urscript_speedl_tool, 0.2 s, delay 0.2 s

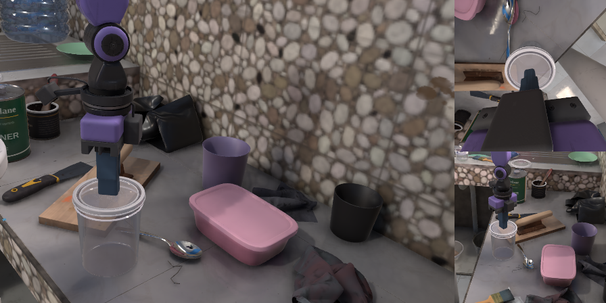R -144 333 554, 0 100 0, 1 0 -100, 0. Camera 474, 4 42 91, 99 -11 0

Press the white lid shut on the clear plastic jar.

speedl(in_tool([0.008, -0.002, -0.067, 0.00, 0.00, 0.00]), a=5)
rq_move(255)
